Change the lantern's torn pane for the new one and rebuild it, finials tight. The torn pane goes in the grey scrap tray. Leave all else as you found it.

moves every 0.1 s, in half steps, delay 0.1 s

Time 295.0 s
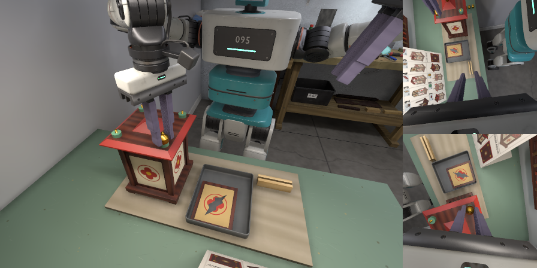C538 R474573340500600500420500440025e444516408 L570538351470595508525500597028e648509379

R500500500498620501500
R500500500498618501500
R501500502500618500500
R500500500500618500500e505484504
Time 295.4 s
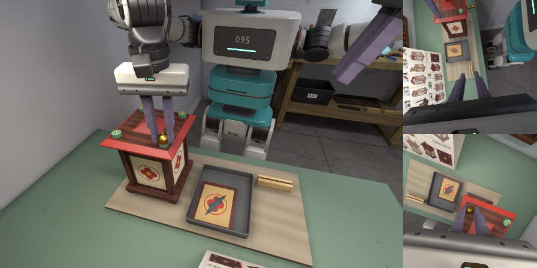C538 R474573340500600500401500514025e444514409 L570538351470595508525500597028e648509379

R500500500500618500500
R500500500500620500500
R500500500500620500500
R500500500500618500500
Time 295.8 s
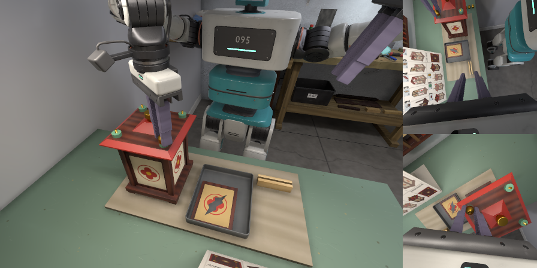C538 R474573340500600500449500586025e446511409 L570538351470595508525500597028e648509379

R500500500498618501500
R500500500498612501510
R500500500500580500508
R500500500500540500500
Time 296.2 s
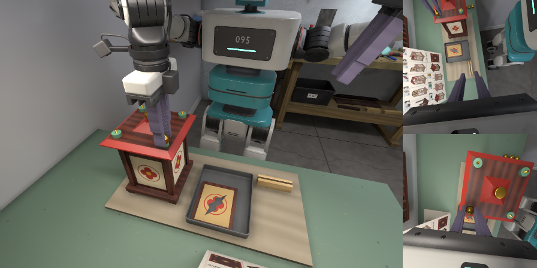C538 R474573340500600500540500591025e447509410 L570538351470595508525500597028e648509379

R500500500500486500500
R500500500500438500500
R498500501500406500500
R498500501500390500500
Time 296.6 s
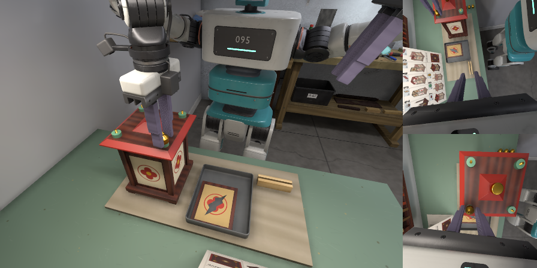C538 R474573340500600500520500598033e446510410 L570538351470595508525500597028e648509379

R500502500500384500500e496506500
R500500500500382500500
R500500500500380500500
R500500500500380500500
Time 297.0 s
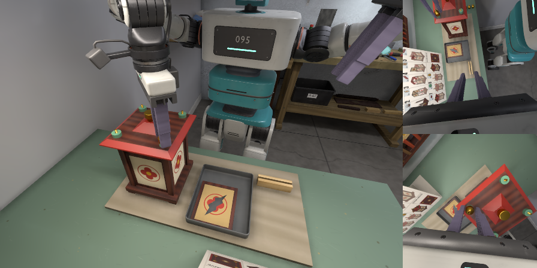C538 R474573341500600500447500585033e445511410 L570538351470595508525500597028e648509379

R500500500500382500500
R500500500500382500500
R500500500500382500500
R500500500500382500500
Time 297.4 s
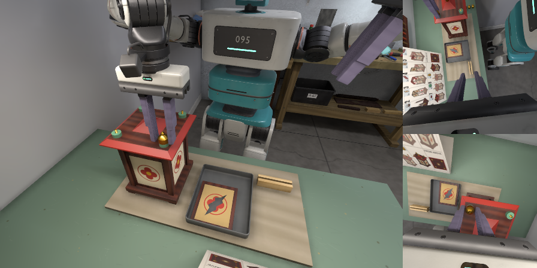C538 R474573341500600500400500500033e444515409 L570538351470595508525500597028e648509379

R500500500500382500500
R500502500500380500500
R500500500501380502500
R500500500501382502500
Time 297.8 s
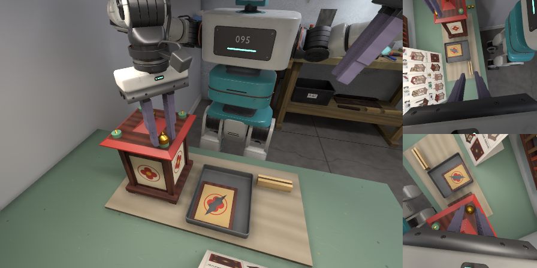C538 R474573341500600500429500430033e443517409 L570538351470595508525500597028e648509379

R502500499500382500500
R500500500502382499500
R500500500503382501500e503502501
R502500499500380500500
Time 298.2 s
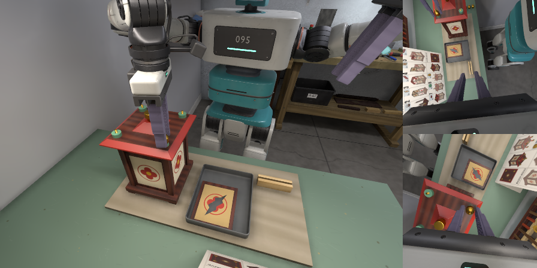C538 R474573341500600500521500402033e444519408 L570538351470595508525500597028e648509379

R500500500500380500500
R498500501500382500500
R500500500500382500500
R500500500500388500486
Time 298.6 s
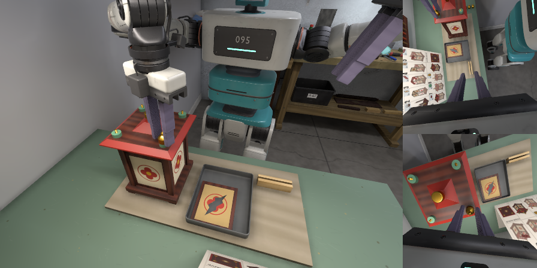C538 R474573341500600500589500455033e443520408 L570538351470595508525500597028e648509379

R500500500501420502500
R500500500501462502500
R500500500500514500500
R500500500500560500500
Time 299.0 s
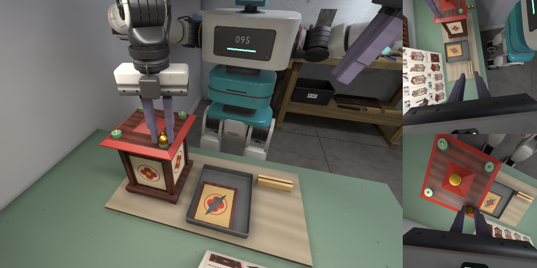C538 R474573340500600500600500500025e443521407 L570538351470595508525500597028e648509379

R500500500500594500500
R500500500500612500500
R500500500500618500500e500488504
R500500500500618500500
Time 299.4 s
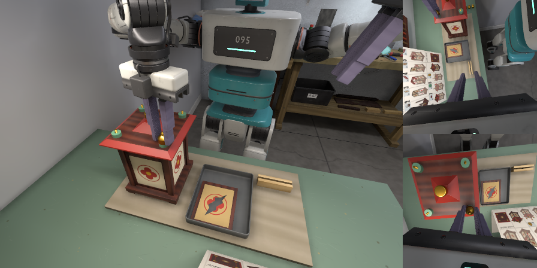C538 R474573340500600500582500443025e443520407 L570538351470595508525500597028e648509379

R500500500500618500500
R500500500500618500500
R500500500500620500500
R498500501498620501500
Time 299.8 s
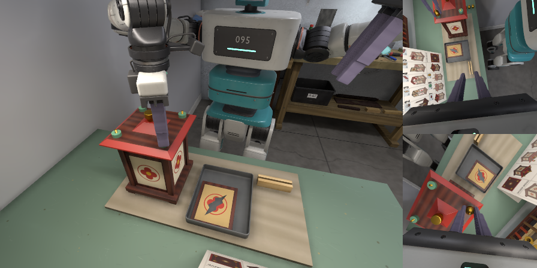C538 R474573340500600500508500400025e444518408 L570538351470595508525500597028e648509379

R499500503498618501500
R499500503500618500500
R499500503500618500500e502486503
R499500503500620500500
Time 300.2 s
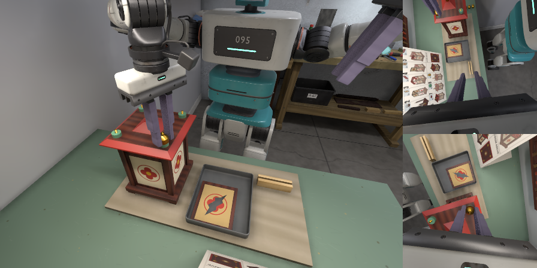C538 R474573340500600500420500440025e444516408 L570538351470595508525500597028e648509379

R499500503500620500500
R499500503500618500500
R499500503500618500500
R501500502500618500500
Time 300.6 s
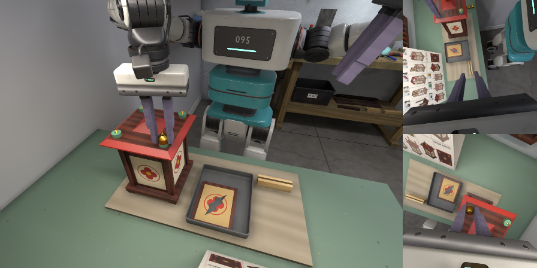C538 R474573340500600500403500525025e445514409 L570538351470595508525500597028e648509379

R501500502500618500500
R501500502500620500500e507482503
R501500502500620500500
R501500502500618500500
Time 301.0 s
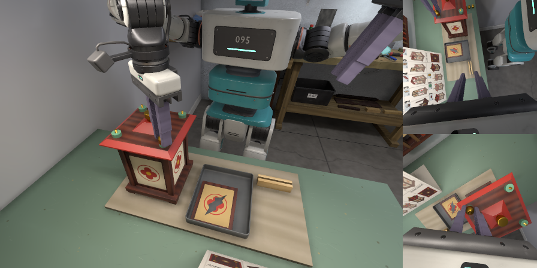C538 R474573340500600500449500586025e445512409 L570538351470595508525500597028e648509379

R501500502500618500500
R501500502500614500500
R501500502500582500500
R499500503500546500504
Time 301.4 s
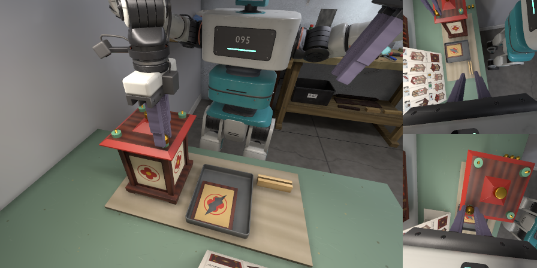C538 R474573340500600500533500595026e446509410 L570538351470595508525500597028e648509379

R499500503500522500500
hold
hold
hold
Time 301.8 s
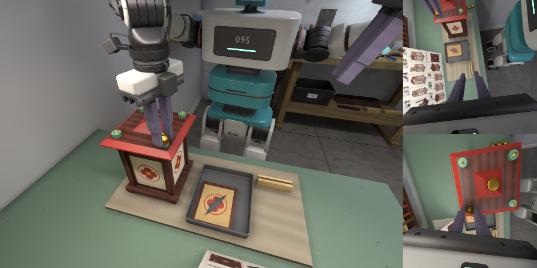C538 R474573340500600500552500585025e446508410 L570538351470595508525500597028e648509379

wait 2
R501500502500516500500
R501500502500530500500
R501500502500534500500
R501500502500530500511
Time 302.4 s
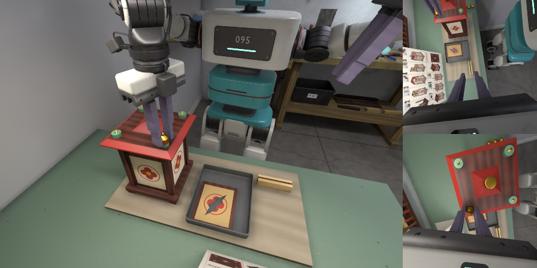C538 R474573340500600499562500579025e446508411 L570538351470595508525500597028e648509379

R501500502500518500500
hold
hold
hold
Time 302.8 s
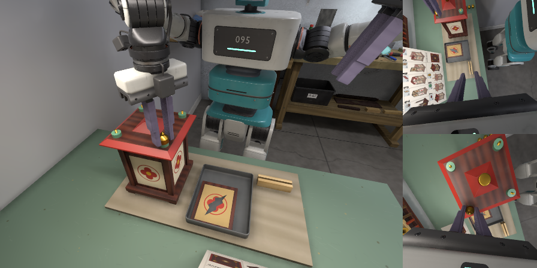C538 R474573341500600500572500569036e447507411 L570538351470595508525500597028e648509379

hold
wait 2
R500486500
R498470501500500500504
R492452507500494500500
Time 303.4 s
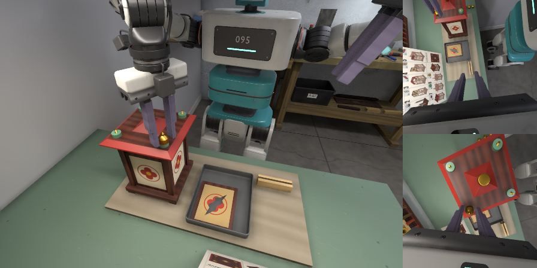C538 R474571341500600499572500569036e447506411 L570538351470595508525500597028e648509379

R482446520500486500500
R453462550502466499500
R427484577502448499500
R413498592500438500500
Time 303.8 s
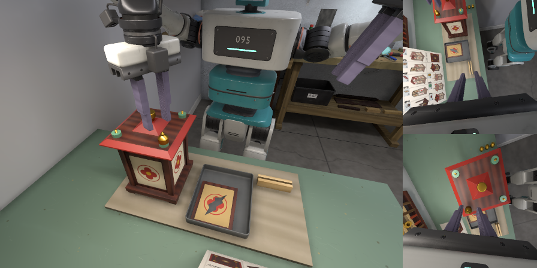C538 R467563348500600500558500581040e437503420 L570538351470595508525500597028e648509379

R411504596500432500500
R414514597503432501500e421518594
R413526595503432501500
R415542591503432501500
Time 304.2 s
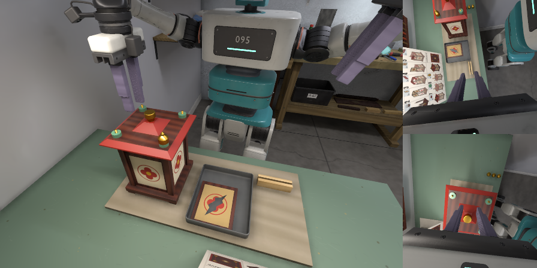C538 R448564369500600499512501599040e419507442 L570538351470595508525500597028e648509379

R419558586503432501500
R431578575503430501500
R442596563501430502500
R454610551501430502500
